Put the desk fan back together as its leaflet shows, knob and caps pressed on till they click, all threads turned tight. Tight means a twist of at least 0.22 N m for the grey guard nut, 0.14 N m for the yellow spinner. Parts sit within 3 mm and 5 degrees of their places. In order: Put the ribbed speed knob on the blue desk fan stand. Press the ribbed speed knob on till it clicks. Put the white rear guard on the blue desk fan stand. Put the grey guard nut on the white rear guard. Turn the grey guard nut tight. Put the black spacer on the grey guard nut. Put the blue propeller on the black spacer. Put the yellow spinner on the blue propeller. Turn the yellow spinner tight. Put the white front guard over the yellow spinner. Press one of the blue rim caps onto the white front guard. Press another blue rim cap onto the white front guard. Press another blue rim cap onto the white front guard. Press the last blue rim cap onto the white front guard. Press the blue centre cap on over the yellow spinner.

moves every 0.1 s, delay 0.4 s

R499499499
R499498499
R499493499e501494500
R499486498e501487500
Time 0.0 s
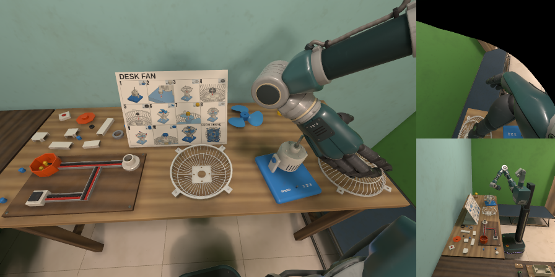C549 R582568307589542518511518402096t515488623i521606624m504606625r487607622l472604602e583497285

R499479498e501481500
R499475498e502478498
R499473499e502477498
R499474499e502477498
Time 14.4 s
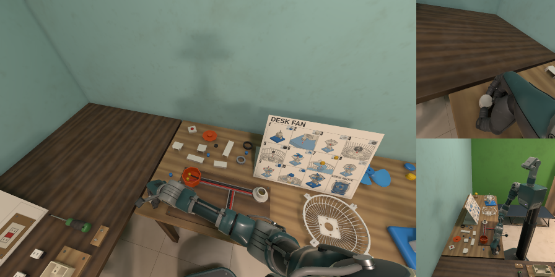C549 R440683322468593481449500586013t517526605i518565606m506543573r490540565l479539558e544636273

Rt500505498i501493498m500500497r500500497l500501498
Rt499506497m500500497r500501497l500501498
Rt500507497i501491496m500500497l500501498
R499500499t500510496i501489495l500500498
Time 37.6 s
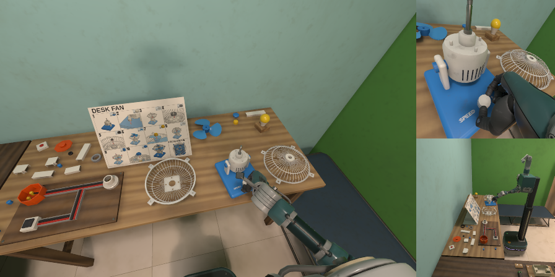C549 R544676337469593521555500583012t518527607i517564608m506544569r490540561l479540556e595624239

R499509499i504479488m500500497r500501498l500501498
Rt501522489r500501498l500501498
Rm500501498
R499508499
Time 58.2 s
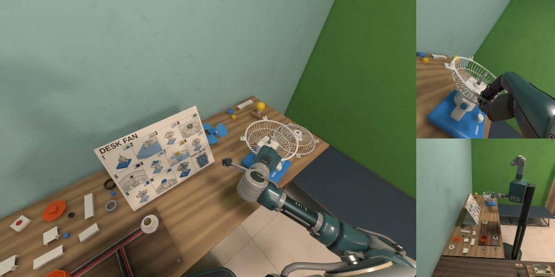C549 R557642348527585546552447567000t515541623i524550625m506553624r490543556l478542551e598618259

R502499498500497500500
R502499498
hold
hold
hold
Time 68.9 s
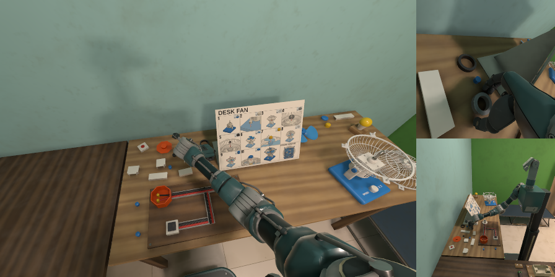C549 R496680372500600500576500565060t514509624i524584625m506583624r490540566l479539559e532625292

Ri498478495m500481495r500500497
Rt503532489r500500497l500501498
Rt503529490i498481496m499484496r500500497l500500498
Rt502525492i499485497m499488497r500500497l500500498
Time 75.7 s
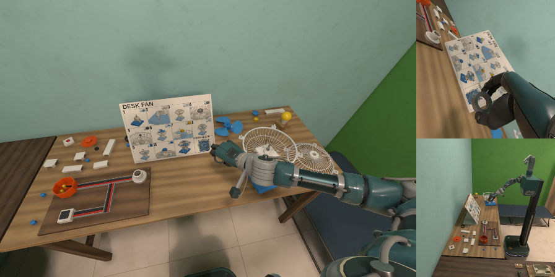C549 R514642348489588547425462554041t515520625i523576626m506575625r490543556l478542551e611588280

Rt501515498i499492499m500494499r500500499
Rt502517496i499491498m500493498
Rt502516497l500501499
Rt501510498i499494499m500496499
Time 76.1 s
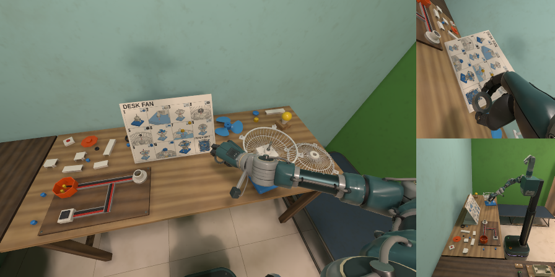C549 R515642348489588547425462554040t515520624i524576626m506575625r490543557l478541552e611588279

R501496501t501509498
R505487506
R512476511t501512498
R524469513501500499500t501515498i499492499m500494499
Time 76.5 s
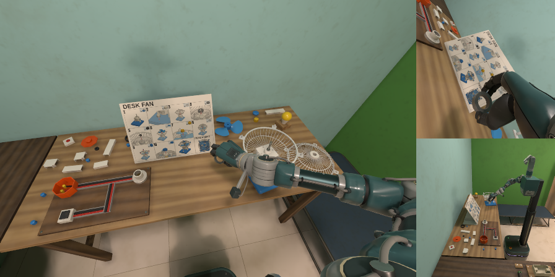C549 R515642348489588547425462554040t515521624i524576625m506575625r490543556l478542551e611588279

R535467513501501497500t501518496i499491498m500493498
R543468510502502494500t501517497
R542473508502499491500t500511498i499493499m501495499
R533482505502493489500t500509498i499494499m501496499
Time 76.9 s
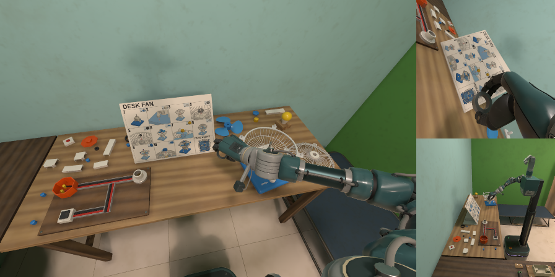C549 R522632353490587548425462554040t515521624i523576625m506575625r490543556l478542551e615581279

R523489504501487488500e507476492
R518493503500484488500t501510498e504481496
R515493503499484489500t501513498i499493500m500495499
R512495501497484489500t502516497i499492499m500494498
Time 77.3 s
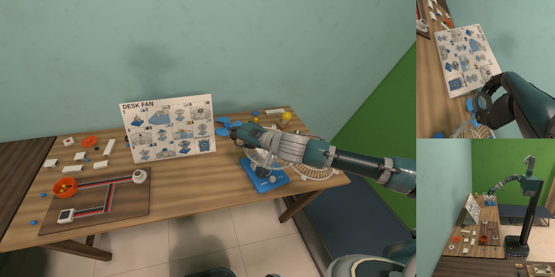C549 R536623356498587549419469551040t515520624i523576625m506575625r490543556l478542551e620567272

R511496501496484489500t502517497i499491499m500493498
R512496502493480488500t501513498i499492499m500494499
R514496502490476487500t501510498i499494499m500496499
R514495503488473488500
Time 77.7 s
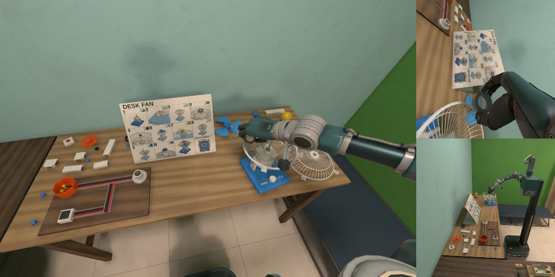C549 R544621358501588547405486529040t515521624i523576626m507575625r490543556l478542551e621562271

R515496503487472489500
R515497502486471490500t501512498m500495499
R515498502486470492500t501514498i500493499e480502534
R516500503486470493500t501515497m500494498e477501535
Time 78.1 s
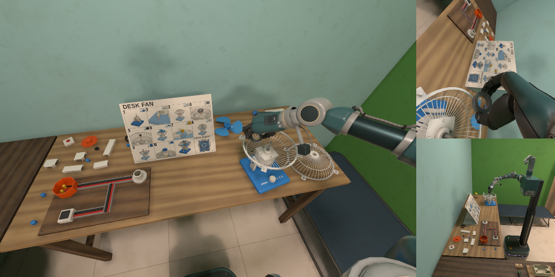C549 R549620358503593537400502501040t515520624i523575626m506575625r490543556l478542551e618562277

R517502503486470494500t501514497e474502535
R517505503487470496500t501512498i499493499e471504536
R517507504488470497500
R516510504490472498500m500495499
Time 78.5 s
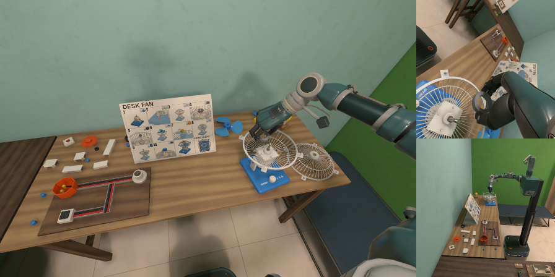C549 R556619359501598520409509459040t515521624i524576626m506575625r490543556l478542551e611563290

R514512503493475498500
R511513502496481498500
R508512501498486498500t501511498i499494499
R504508500500492499500t501509498i499495499m500496499
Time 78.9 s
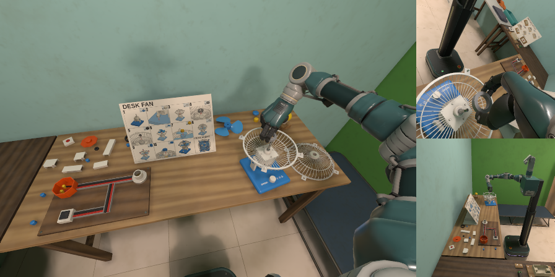C549 R563621361499600504433502425040t515520624i524575626m506575625r490543556l478542551e600564303

Rt501508499m500497500
Rm500497499
R499499498500500499500t502512498i499494499m500495499
Rt502514497i499493499
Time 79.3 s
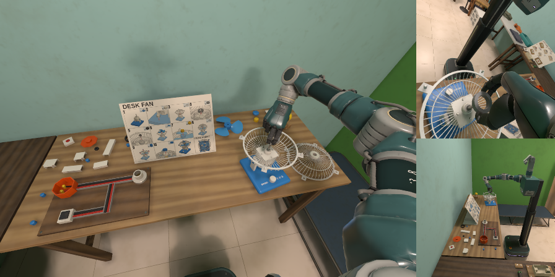C549 R567626362499600500451500413040t515520624i524575625m506575625r490543556l478542551e594566307

R498503499t502515497m500494498
R498512499t501515497i499492499
R498520498t501514497
R499523498
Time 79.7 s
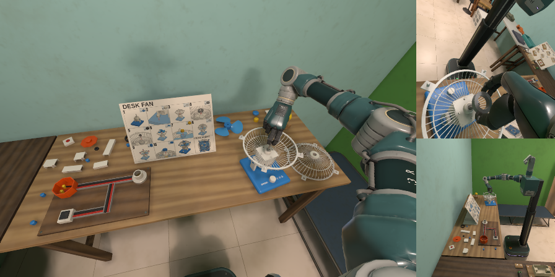C549 R567626362500600500451500413040t515521624i524576625m506575625r490543556l478542551e594566308

R501522498
R501520498e494506504
R500517499
R499512499
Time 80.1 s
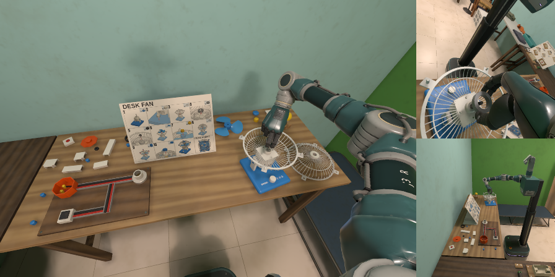C549 R566633362500600500451500413040t515521624i524576625m506574625r490543556l478542551e593569308

R499508498
hold
hold
hold
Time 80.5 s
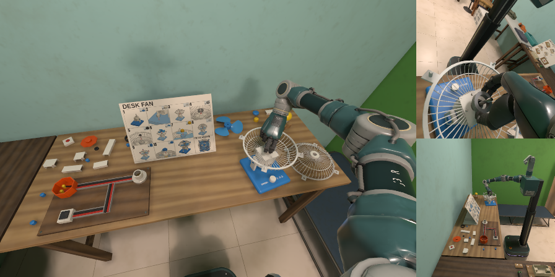C549 R566641362500600500451500413040t515521624i524576625m506574625r490543556l478542551e591571309

hold
hold
R498499498
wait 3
R499500499
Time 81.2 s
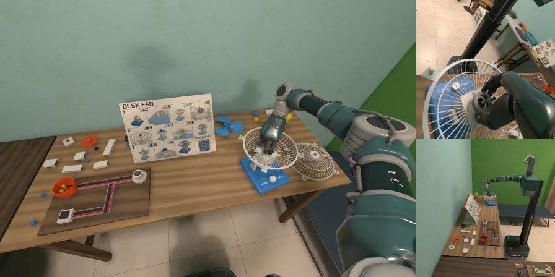C549 R567641362500600500451500413040t515521624i524576625m506574625r490543556l478542551e591572309

R499501499
R498502499
R497503498
R497504498
R498504498
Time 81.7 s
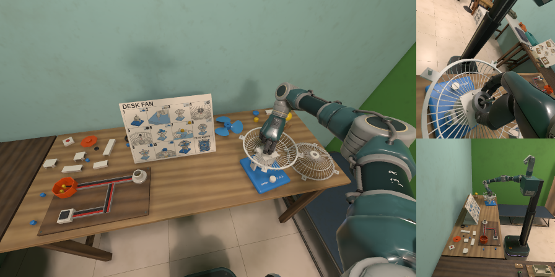C549 R566642362500600500451500413040t515521624i524576625m506574625r490543556l478542551e591572309

hold
hold
hold
R499501498
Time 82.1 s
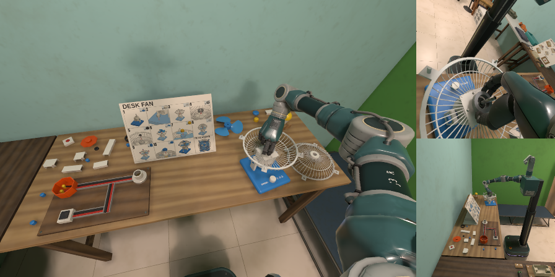C549 R566643362500600500451500413040t515521624i524576625m506574625r490543556l478542551e590573309

R498503498500503500500
R498503498500520500500
R500500499500539500500
R500498499501550500500t499515497i499493499m500495499e532498473
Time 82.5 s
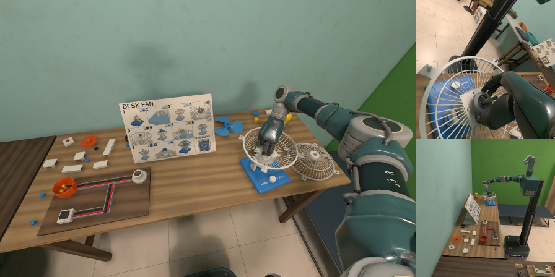C549 R566644362500600500451500413040t515520624i524575625m506574624r490543556l478542551e590573309

R500498499501553500500
R500498499501553500500
R501498499501553501500t502514498
R501498499501553501500e530487463
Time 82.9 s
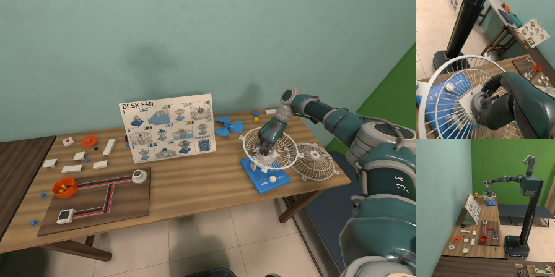C549 R566645362501600500419500442040t515520624i524575625m506574624r490543556l478542551e598574303

R501497499501552501500
R500497499501547501500t502512498i499494499m500495499
R500498499502541500500t502511498m500496499
R500497499502534500500t502509498i499495499
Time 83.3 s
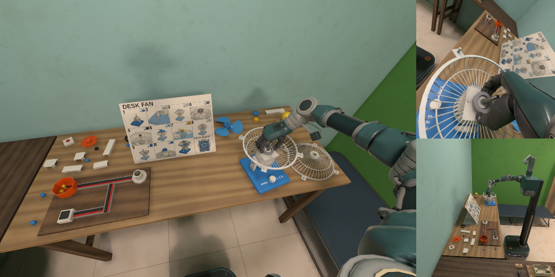C549 R566645362501600499401501512040t514520624i524575625m507575625r490543556l478542551e611571288

R499497499501520501500
Rt501510498
R499497499500501500500t501512498i499494499
R499497499t501514497i499493499m499495499
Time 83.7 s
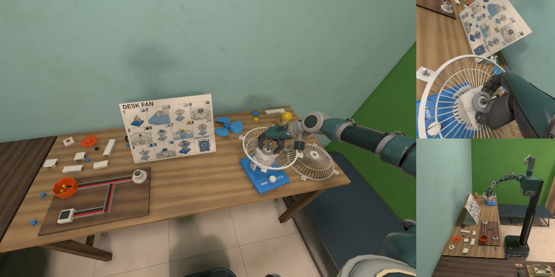C549 R566646362501600500424501565040t515520624i524576626m507575625r490543556l478542551e617566279

hold
hold
R499498499500508500500t501512498m500495499
R499499498500519500500
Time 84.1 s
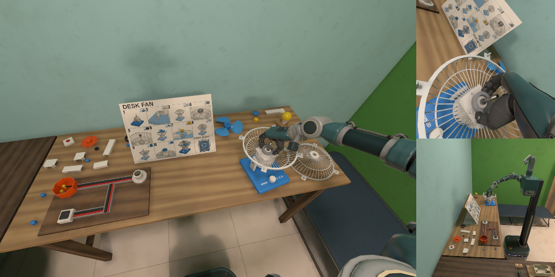C549 R566646362500600500428500570040t515521624i524576625m506575625r490543556l478542551e618566278

R498499497500526500500
R497500496500529500500
R497500496500531500500t501511498i499494499m500496499
R497500496500533500500e500511497
R497500496499535500500e498517500
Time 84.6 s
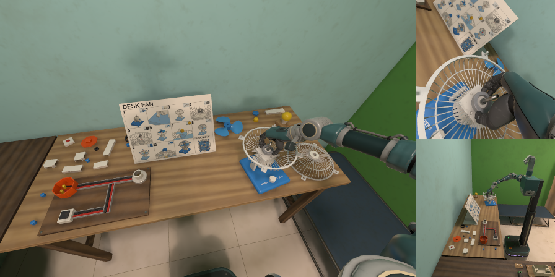C549 R566646362500600500441500581040t515520624i524576625m506574625r490543556l478542551e619565276

R498501496499541500500t503511498e494520507
R498501496499548500500
R497501496500552500500
R497501497500553500500t502512498i499492499m500494498
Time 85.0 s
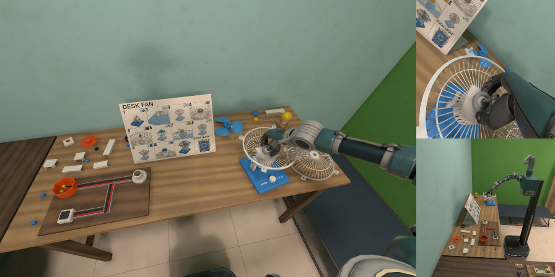C549 R566646361500600500481500598040t514521624i524576625m506575625r490543556l478542551e618568275

R497502497499553500500i499491499m500493498
R498502496498549499500
R498501496498532499500m500494499
hold
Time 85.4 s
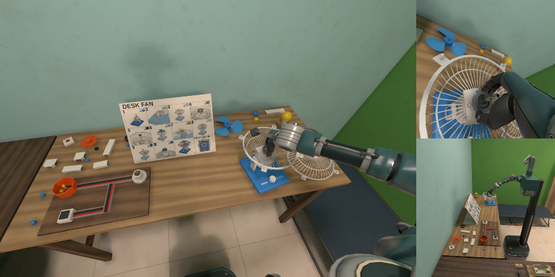C549 R566645361500600501545499589040t515521624i524577625m506575625r490543556l478542551e613576283

R499501496499503500500
hold
hold
R498502497499498500500t500506499i499496499m500497499
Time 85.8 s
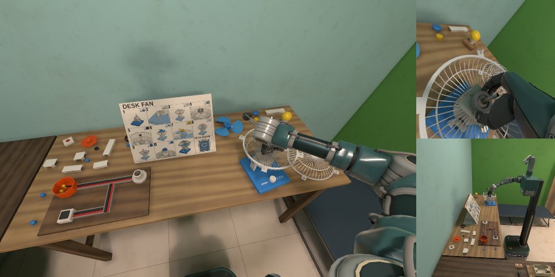C549 R566645361500600501586499552040t515521624i524576626m506575625r490543556l478542551e606583291

R498501497499497500500t499500500i500499500m500500501
R498501496499495500500t500499500i500501500m500501500
R499501497499491500500t500498500i500501500m500501500e505493496
R499500499499474500500t500497500i500501500m500502500
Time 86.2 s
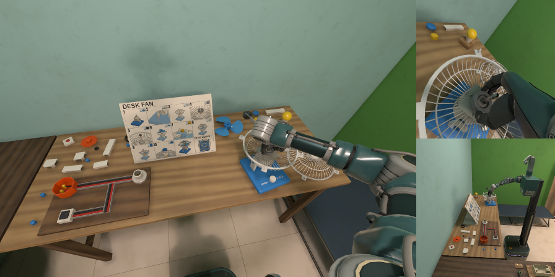C549 R566645361500600501586499551040t516521624i524576626m506575625r490543556l478542551e606583291

R499497502499456500500t500497500i500502500m500502500
R499496500500445500500t500497500i500503500m500504500
R500497499501443500500i500502500
R500498498501448500500t500497500i500499500m500501500r500498503l500498503
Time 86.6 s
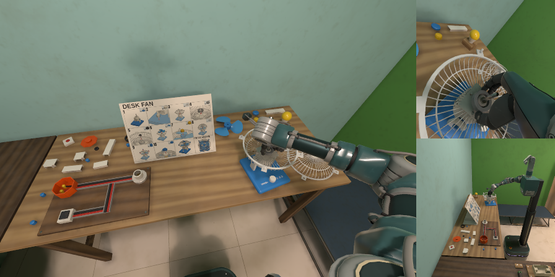C549 R566646360500600500580500560044t516520624i524579626m506577625r490543556l478542551e608580289

R499499499500454500500m500499500r500497504l500499503e512481483
R499499500500459501500r500498506l501498505
R500499500501464501500l501499503
R501499499501467501500r500499503
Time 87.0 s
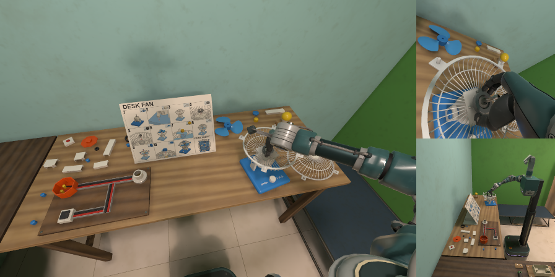C549 R566646361501600500510500599050t516516624i524581626m506581625r490542557l478542551e617572278

R501498499501469500500t499499500r500500502l500500502
R500498500501469500500r500500502
R499500500500468500500r500500502l500500502
R499500500500468500500r500500502l500500502
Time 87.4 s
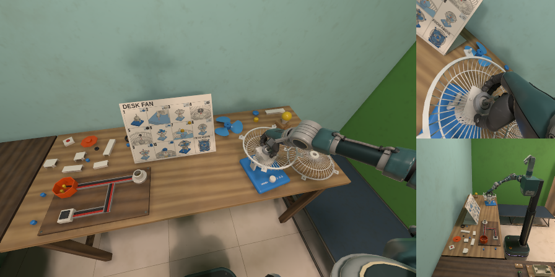C549 R566646361501600499458501591051t516515624i524580626m506580625r490540563l479540556e619568275

R499499500500465499500
R499499499500457499500e486520520
R498499499500449500500l501499501
R498500499499445500500
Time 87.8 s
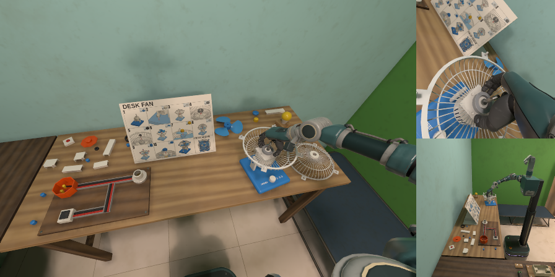C549 R566645362500600500427501568051t515514624i524580626m506580625r490540565l478540558e618569278

R498499499500443500500
R498499498499442499500e461509543
R499499498499442499500t500503500i499496500m500497500
R499498499500443498500t500505500i499495500m500495500e459497540
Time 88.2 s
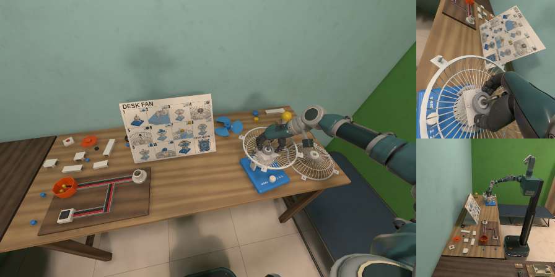C549 R566645362500600500401500513051t515514624i524580626m506580625r490540566l479539560e610577288

R499499498500448498500i500495500m500495500
R500498498500467498500t501500500i500499500m500499500
R500499498499491499500t500509499i500496499m500497499r500501499l500501499
R501499498500522499500t501520496i499491498m500493498r500500497l500500497
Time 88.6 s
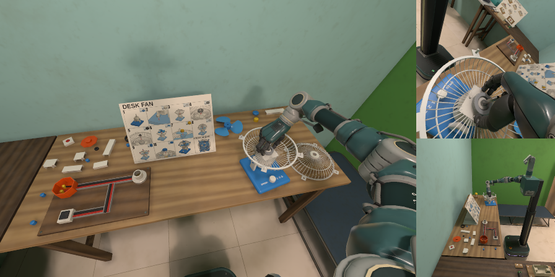C549 R566645361499600500422499438048t515515624i524578626m506578625r490540566l479539560e595579303

R501500498500545499500t502529492i499487497m500488496
R501499498500557499500t503525494m500491498r500500497l501500497e536499468
R500499497500559500500i499487498m500490498r500500497
R500499497501559500500t505520496i498488498m500491498r500500497l501501498
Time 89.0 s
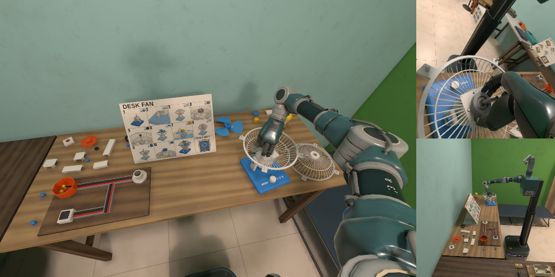C549 R566645361500600500441500419040t515519624i524574625m506573624r490540565l479539559e592579306

R500499497501559500500t505517496i498491498m500493498r500500497l500500498
R500499497501557500500t505514498i499493499m500495499r500500497l500500498e529483463
R500499497501554501500t505509499i499495499m500497499l500500498
R500499497501546501500t504508499r500501498l500501498
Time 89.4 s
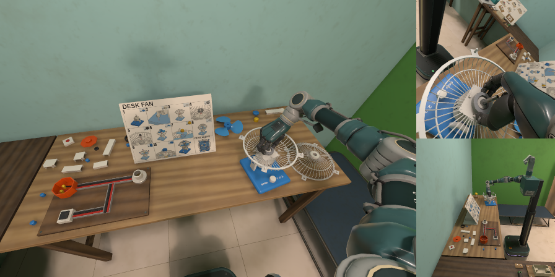C549 R566645361500600500403500476039t513520624i524573625m506573625r490540561l479539556e607577291

R499499496501538501500t504507499i499495499
R498499497500534500500t503508499i499493499l500501499
R497499496500532500500t503510499i499491499m500494499r499501499l500501499
R497499496500532501500t503512498
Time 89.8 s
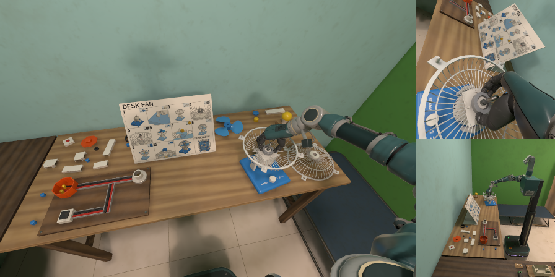C549 R566645362501600500413501550040t514519624i524575625m506574625r490540558l479540553e617571278

R497499496500531501500r500501499l500501499
R497499496500531500500t504510498i500492498r500502499e500506498
R496500497500536499500t503508499i500493499m500495499e497516501
R496500497500543500500t503507499e493522506
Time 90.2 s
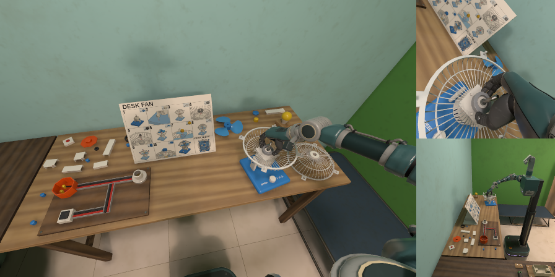C549 R566645361501600499446501584040t515520624i523575626m506574625r490541557l478541552e619568274

R496499497501550500500i499492499
R497500498501555500500
R497500499500557500500
R497500499500558500500e469530534
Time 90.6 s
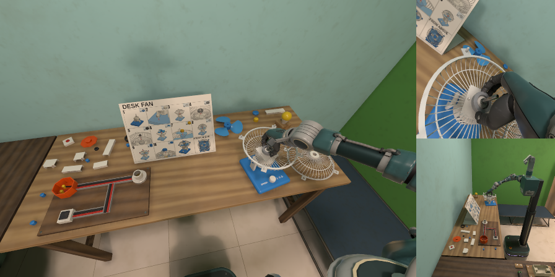C549 R566645361501600499491501600040t515520624i524575626m506574625r490543556l478542551e618573275

R497499499500550499500
R497499499500530499500i499493499
hold
hold
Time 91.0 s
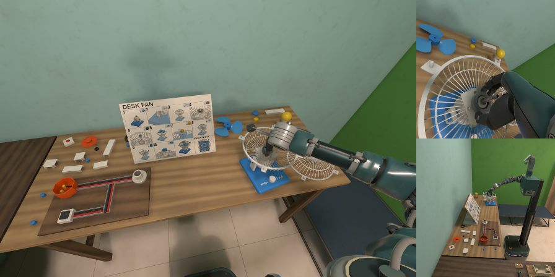C549 R566646361499600500562501579040t516520624i524575626m506574625r490543556l478542551e609585285

R498499499500499500500t502507499i499494499m500497499
R498499499500497500500t501503500i500498500m500499500
R498499499500495500500t499500500i500501500m500501500
R498499499501491500500t500499500i500501500m500501500e507492496
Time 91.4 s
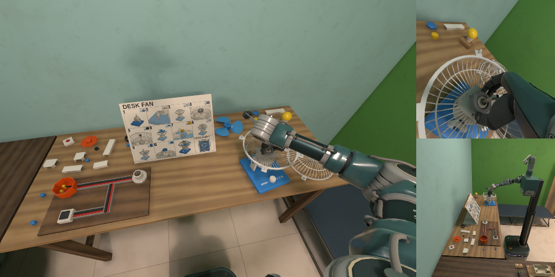C549 R566645361500600500586500551040t516519624i524575626m506574625r490543556l478542551e604589290

R498499499501474500500t500498500i500501500m500502500
R499499499500456500500t500497500i500501500m500502500
R499499498500445500500t500495500i500503500m500503500
R499499498500444500500m500503500
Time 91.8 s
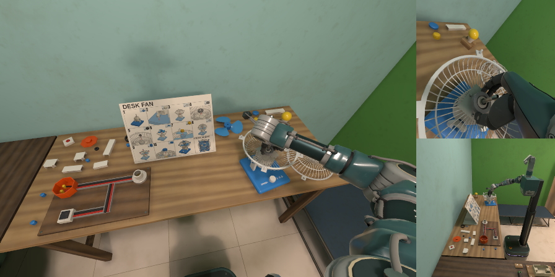C549 R566645361500600500583500555042t516519625i524577626m506575625r490543556l478542551e605587289

R500499498501448500500t500498500m500502500
R500499499501453501500e514475482
R500499499501457501500r500498503l500499503
R500498500501462501500m501500500r500497504
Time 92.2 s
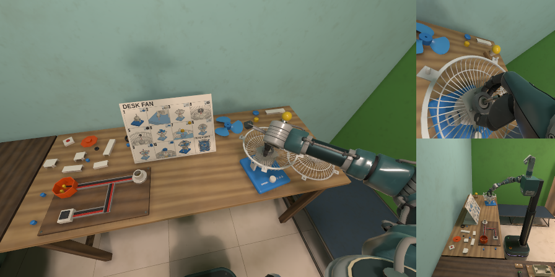C549 R566645361501600499537500593049t516515625i524579626m505579625r490543556l478542551e615577279

R501499499501466500500r500500505l501498506
R501498500501469500500i500499500r500499504l500499503
R501499500500468500500r500500502l500500503
R499499500500467500500r500500502l500500502
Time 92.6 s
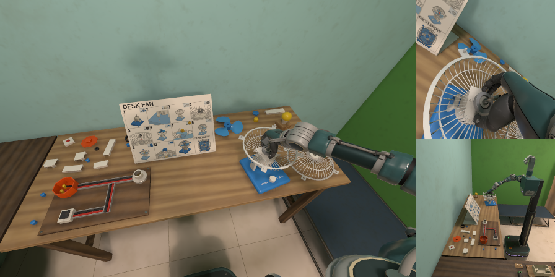C549 R566646361501600500473501596052t516514625i524580626m506580625r490542558l478541552e619570274

R499499500500467500500t499500500r500500502
R498499499500463500500r500500502
R499499499500456499500r500500502l501500501
R498499499500449500500r500500502
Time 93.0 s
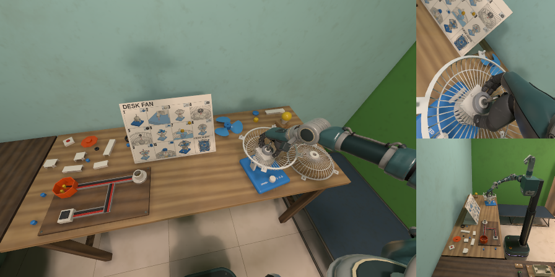C549 R566646362500600500433501574051t516514625i524579626m506580625r490541562l478540557e618571276

R498499499500445500500e471516538
R498500499500443499500l500499501
R498499499500443499500
R499499498499442499500t500505500i500495500m500495500e458502543
